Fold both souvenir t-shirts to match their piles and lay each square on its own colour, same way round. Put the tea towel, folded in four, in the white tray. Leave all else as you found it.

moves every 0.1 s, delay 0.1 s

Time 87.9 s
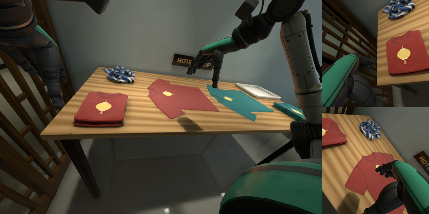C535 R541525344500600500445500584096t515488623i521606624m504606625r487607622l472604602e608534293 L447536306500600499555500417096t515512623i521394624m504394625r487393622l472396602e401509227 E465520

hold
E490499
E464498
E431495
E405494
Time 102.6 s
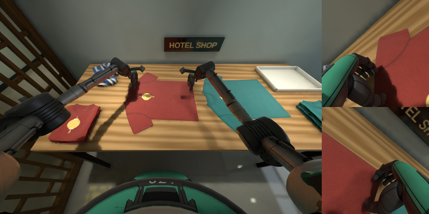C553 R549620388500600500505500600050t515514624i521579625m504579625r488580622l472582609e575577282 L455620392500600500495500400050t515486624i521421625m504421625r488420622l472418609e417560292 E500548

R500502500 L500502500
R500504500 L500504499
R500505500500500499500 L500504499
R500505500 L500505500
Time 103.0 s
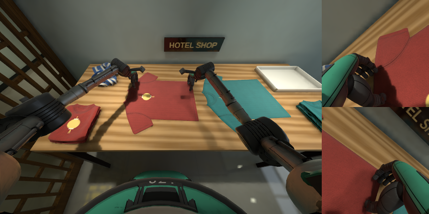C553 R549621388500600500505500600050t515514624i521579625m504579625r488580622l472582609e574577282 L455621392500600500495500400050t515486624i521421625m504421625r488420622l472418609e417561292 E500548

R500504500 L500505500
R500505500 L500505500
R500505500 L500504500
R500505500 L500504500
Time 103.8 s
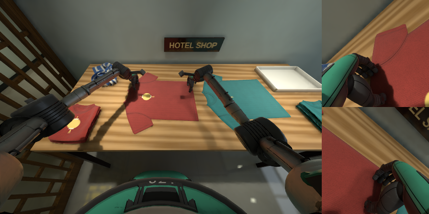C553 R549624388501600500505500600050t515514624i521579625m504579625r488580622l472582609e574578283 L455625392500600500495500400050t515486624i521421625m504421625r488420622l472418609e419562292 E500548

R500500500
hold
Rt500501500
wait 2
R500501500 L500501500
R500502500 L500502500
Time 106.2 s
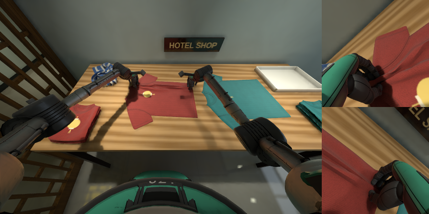C553 R549625389501600501505499600015t516536622i521564624m504567624r488563622l472565609e573578283 L456625393500600501495501400017t516467622i521437624m504433624r488437622l472435609e420563292 E500548

Rt499489502i500506501m500503501r500506500l500506500 L499505499t500509501i500494501m500496500r500494500l500494500
Rt499487502i500508501m500505501r500509500l501510500 Lt499511501i500491501m500494500r500490500l500490500
Rt499487502i500508501m500506501r500508500 Lt499510501m500494501
Rt500488501i500506500 Lt500509501i500492501
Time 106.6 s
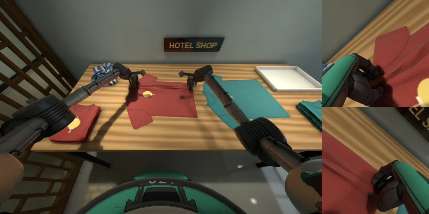C553 R549624389501600501505499600025t515529623i521569625m504569625r488570622l472572609e573578283 L456625393500600501495501400028t515474623i521432625m504429624r488430622l472428609e419563292 E500548

Rt500489501i500506500m500505500 L499505500t500507501i500493501m500497501
Rt500489501 Lt500506501
Rt499495502i500501501m500501501r500498500l500498500 Lt500501501i500499501m500500501r500502500l500502500
R501504500t500506500i500497500m500498500r500495500l500495500 Lt501492499i500504500m500502500r500505500l500505500
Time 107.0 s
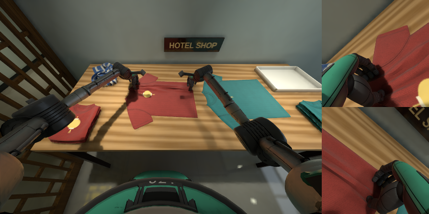C553 R549624389501600501505499600036t516522624i521573625m504573625r488573622l473575609e573578283 L456625393500600501495501400037t515479624i521427625m504427625r488427622l472425609e419562292 E500548

Rt501519496i500490499m500494499 L499505499t502479495i500510498m500505499
R501505500t503531489i500484496m500491497r500496500l500496500 Lt503468490i500517496m500509498r500504500l501504500
Ri500486496m500491498r500497500l500497500 Lt503474491i500515496m500509498r500503500l501503500
Rt501512496i500492498r500496500l500496500 Lt501487496r500504500l500504500
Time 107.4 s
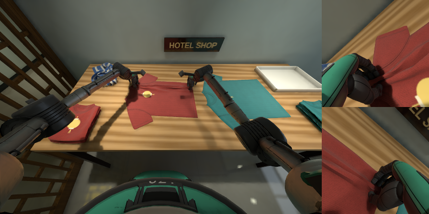C553 R549625388501600500505500600003t517545618i521561623m504565623r488567622l473569609e573578283 L456626393500600501495501400003t517455618i521439623m504434624r488433622l472431609e419563292 E500548

Rt499499502i500498500m500498501r500496500l500496500 Lt500499500i500505499m500503500r500505500l500505500
R500503500t499495504i500499501r500496500l500496500 Lt499504502i500502500r500505500l500505500
R500504500t498493504i500500501m500500502r500496500l500496500 L500504500t499507503i500501501m500501501r500504500l500504500
Rt499493503r500496500l500496500 Lt499508503i500500501m500500501r500503500
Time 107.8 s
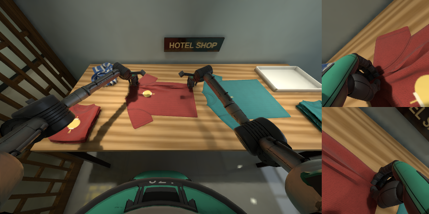C553 R549625388501600501505499600002t517544620i521561623m504561623r488563622l473564609e573578283 L455626393500600501495501400002t517456619i521440623m504438624r488438622l472437609e419563292 E500548

Rt499494502 L500505499t499507503i500499501
Rt499493502i500502501m500502501r500499500l500500501 Lt499506503i500497501m500499501r500499500l500499500
Rt499490502i500503501m500503501r500504500l500504500 Lt499508502i500496501m500497501r500496500l500496500
Rt499488502i500505501m500504501r500506500l500506500 Lt500510502i500495501r500494500l500494500
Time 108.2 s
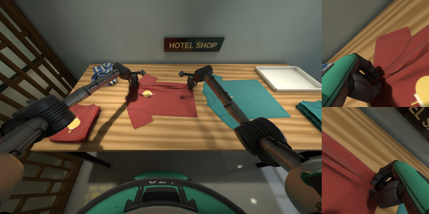C553 R549625389501600501505499600007t516539622i521561624m504561624r488560622l472562610e573578283 L456625393500600501495501400008t515462622i521440624m504438624r488440622l472437609e419563292 E500548

Rt499489502m500504501r500506500l500505500 L499505499t500511502i500495501m500496501
Rt499490502i500504501m500504501l500503500 L499505500t500510502i500495501
Rt499495502i500501501m500501501r500499500l500499500 Lt500505502i500498501m500500501r500501500l500501500
Rt500502500i500499500m500499500r500494500l500495500 Lt500497500i500501500m500501500r500505500l500506500
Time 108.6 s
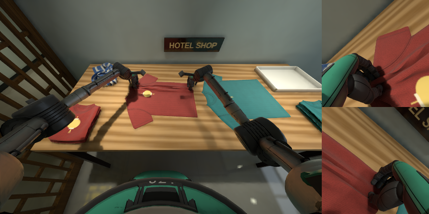C553 R549624389501600501505499600018t515532623i521565625m504565625r488566622l472568609e573578283 L456625393500600501495501400018t515468623i521436625m504435625r488434622l472432609e420562292 E500548

Rt501511497i500495498m500497499 Lt501488497i500506499m500503499
R500505500t502519494i500491497m500495498l500496500 L499505499t502480493i500510497m500505498r500504500
Rt502518493i500491497m500495498 Lt502482493i500509497m500505498
Rt502520490i500489496m500494498 Lt502481491i499511496m500506498r500502500l500501500
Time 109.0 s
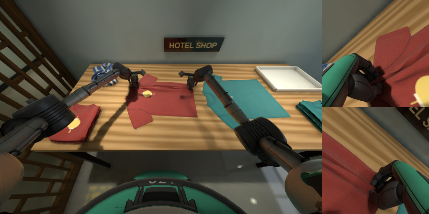C553 R549625388501600500505500600001t516544620i521559623m504561623r488560622l472562609e573578283 L456626393500600500495500400002t516457620i521441624m504439624r488440622l472438609e419563292 E500548

Ri500489497m500495499r500499500l500499500 Lt502484493i499510497l500501500
R500504499t502516493 L499504500t502485494i499509497l500502500
Rt502514494i499489497r500498500l500498500 L499505500t502488495i500509497m500504499r500502500
Rt501510497i499491498m500497500r500497500l500498500 Lt501492497i500507498m500503500r500502500l500502500
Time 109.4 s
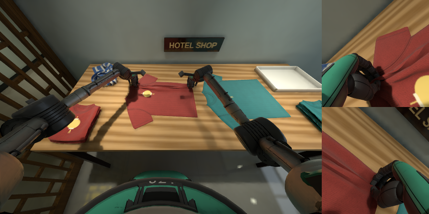C553 R549625388501600501505499600000t516546620i522559624m504558623r488559622l472561609e573578283 L456626393500600501495501400000t516456621i520441624m504440623r488441622l472439609e419563292 E500548

Rt501509497l500497500 Lr500502500
Rm500496499r500497500 Lt502486494i500510497m500505499
Rt501512495i499489497m500496499l500498500 Lt502483492i500512496m500506498r500501500l500501500
Rt503520490i499485494m501493497 Lt503478489i499515495m500507498
Rt503522489i499484494r500499500l500499500 Lt503477488i499516494m501507497r500501500l500501500
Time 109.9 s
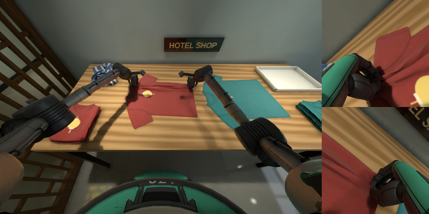C553 R549625389501600501505499600000t516545621i521559625m504557624r488555622l472557609e573578283 L456625393500600501495501400000t516456621i521441624m504442624r488444622l472442609e419563292 E500548

Rt503523488i499483493m501493497l501499500 Lt503476488m501507497r500501500l501502500
Rm500492497r500499500 L499505500i499517493m501508497r500502500
Rt503523488r500499500l500499500 Lt503475487m500508497
R501505501i500482493r500499500l500499500 Ll500501500
Rt504524487l500499500 L499505500i500518493r500501500
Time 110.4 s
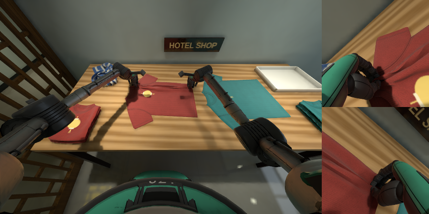C553 R549624389500600501505499600000t516546621i520559625m504557625r488554622l472556609e573578283 L456625393500600501495501400000t516455621i520441625m504443625r488446622l473444609e419563292 E500548

Rm501491496r500499500 Lm500508496
Rl500499500 Ll500501500
R500505500
hold
Ri499481492
R500504500 L500504500
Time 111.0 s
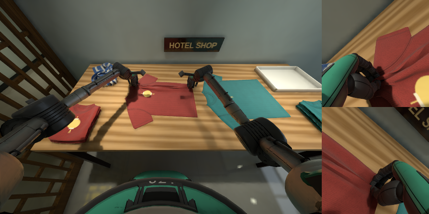C553 R549624389501600501505499600000t517546621i522559625m504556625r488553622l472555609e573578283 L455625393500600501495501400000t516455621i520441625m504443624r488446622l473445609e419563292 E500548

R500499500 L500499500
R500492500498501501500 L499491500
R501480501 L499479500499500500500t503475487
R501470501500500500500r500499500 L499468500m501508497r500501500
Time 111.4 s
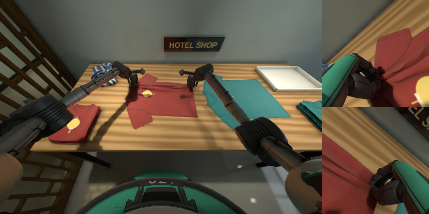C553 R549621388500600499506501600000t517547621i524559625m504556624r488553622l472555609e574577283 L455621392500600500495500400000t516454621i521440625m504443624r488446622l473445609e418561291 E500548

R500466501502499500500 L499464500501499500500i499520492
R500465502502499500500 L499465501502499500500
R500466503503499500500 L499466502503499500500t503475486l500501500
R499466505504499500500 L498467502503499500500m500508496
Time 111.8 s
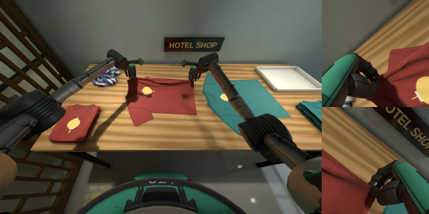C553 R549606389500600503504497600000t517547621i524559625m504556624r488552622l472555609e576575285 L455606393500600503496503400000t516454621i519440626m504444625r488447622l473445609e414557292 E500548

R499466505504499500500 L499466502504499500500
R499466504505499500500 L499465502505499500500e491488500
R499466504505499499500 L499466501505499500500i501521492r500501500
R499466505505499499500 L499466502505499500500
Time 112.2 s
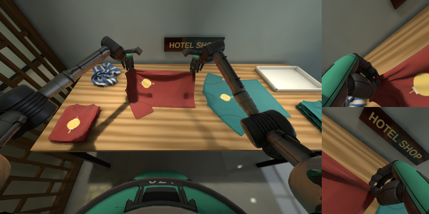C553 R548592391500600510503490599000t517547621i524559625m504556624r488552622l472555609e577572286 L454592394500600510498510400000t516454621i520440626m503444624r488447622l473446609e410553292 E500548

R499467505505499500500 L499467502505499500500
R499467505505499500500 L498467502505499500500m501508496
R499466505505499500500 L498466502505500500500l500501500
R499465505505499500500 L498466503505500500500
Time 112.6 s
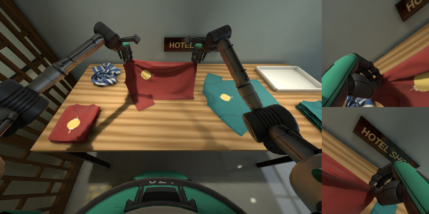C553 R548577394500599517502483599000t517547621i524559625m504556624r488552622l472555609e577568289 L454578395500599517499517401000t519454622i524441626m503445624r488448622l472446609e408549292 E500548

R499466505505500500500 L499466503505500500500
R499467505505500500500 L499467503505499500500e497488502
R498467505505499500500e502487507 L499466503505499500500e497487502
R498466505505499500500 L499467503505500500500e499488502
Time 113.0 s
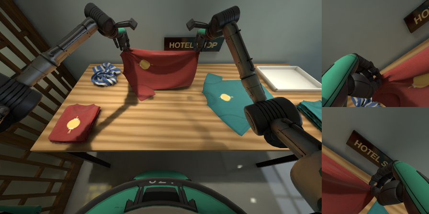C553 R547563396500597524501476597000t517547621i524559625m504556624r488552622l472555609e577562292 L453563397499597524500524403000t519454622i524441626m504445624r488448622l472447609e407544293 E500548

R499465505506500500500 L499466503505500500500
R499467505506500500500 L498466503506500500500
R499467505506499500500 L498467504506500500500
R499467505506499500500 L498466505506500500500
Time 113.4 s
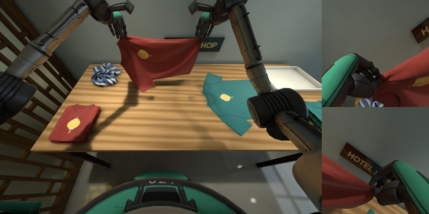C553 R547549399500595532500468595000t517547621i524559625m504556624r488552622l472555609e576557295 L453549399500595532500532405000t519454621i524441626m504445624r488448622l472447609e407540294 E500548

R498466505506500500500 L499467504506499500500
R498467506506500500500 L499468504506499500500t501475486
R499473505505500500500 L499473503505500500500
R500480503504500500500 L499480503504500500500
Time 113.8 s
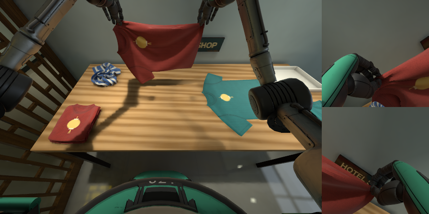C553 R546536402500592540500460592000t517547621i524558625m504556624r488552622l472555609e575551298 L452536401499592540500540408000t519454621i524440626m504445624r488448622l472447609e409536295 E500548

R500489502 L500490502
L500496500t501475486
hold
Li496521491
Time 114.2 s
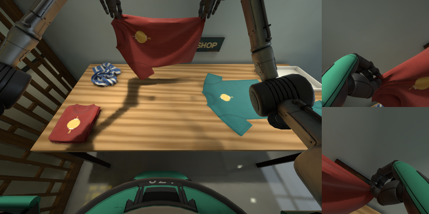C553 R546533402500591541500459591000t517547621i524558625m504556624r488552622l472555609e574550298 L452533402499591541500541409000t519454621i524440626m504445624r488448622l472447609e409535295 E500548

R500499499
hold
hold
hold
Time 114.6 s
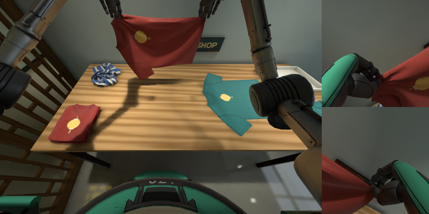C553 R546533402500591541500459591000t517547621i524558625m504556624r488552622l472555609e574550298 L452533402499591541500541409000t518454621i523440626m504445624r488448622l472447609e409535295 E500548

R500504495 L500504496
R500510490 L499510491
R500517484501500500500 L499516484501500499500e483509489
R501520479 L499520480
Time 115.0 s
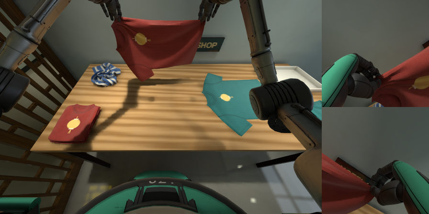C553 R546537398500591542500458591000t517547621i524558625m504556624r488552622l472555609e577555296 L452537398500591542501542409000t518454621i523440626m504445624r488448622l472447609e405538292 E500548

R500522477 L499522478
R500521477 L500522478
R501522477 L500522477
R501522477 L500521477
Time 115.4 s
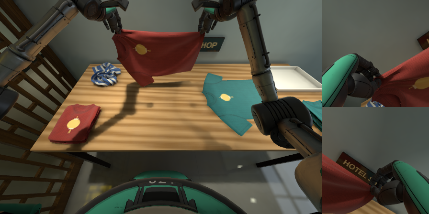C553 R546546389500590543500457590000t517547621i524558625m504556624r488552622l472555609e582565289 L452547389500590543501543410000t518454621i523440626m504445624r488448622l472447609e398543286 E500548

R500521477 L500521477
R500520477 L500521477
R501520476 L500521476
R500521476 L500520476
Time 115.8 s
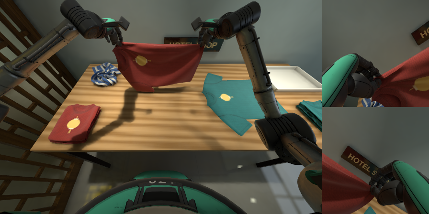C553 R546555379500590543500457590000t517547621i524558625m504556624r488552622l472555609e587573280 L452556379500590543501543410000t518454621i523440626m504445624r488448622l472447609e392547279 E500548

R500521476500500500500l500499500 L500520476
R500520477e513511478 L500521477
R500520477 L501521477
R500521477 L501521477
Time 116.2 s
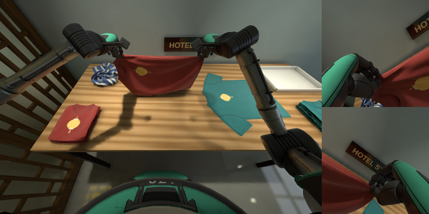C553 R546564369500590543500457590000t517547621i524558625m504556624r488552622l472554609e592578271 L452565369500591543501543409000t518454621i523440626m504445624r488448622l472447609e387550272 E500548

R501522477 L500522477e489500484
R501522477 L500522477
R500522477 L500522477
R500522477500500500500 L500522477501500500500
